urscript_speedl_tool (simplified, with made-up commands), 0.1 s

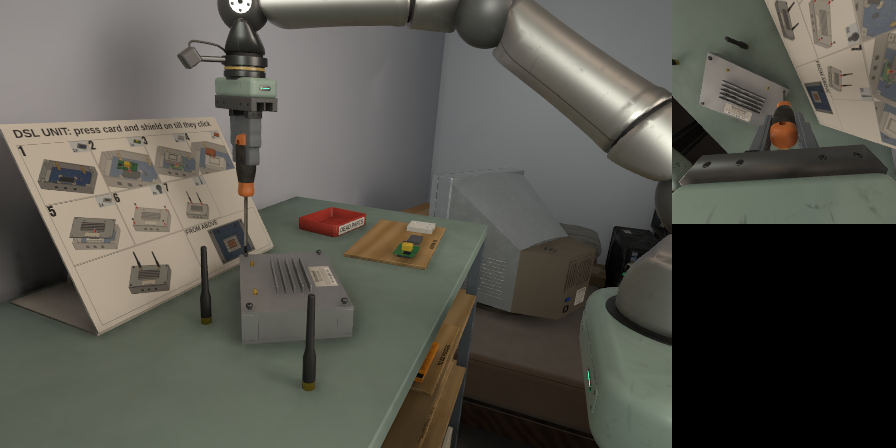R -142 102 734, 0 100 0, -67 0 74, 31. Base. Camera 322, 1 28 96, 100 -4 0

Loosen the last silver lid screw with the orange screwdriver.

speedl(in_tool([0.000, 0.000, 0.000, 0.00, -0.01, -2.18]), a=5)
rq_move(204)
set_base([0.000, 0.000, 0.00])
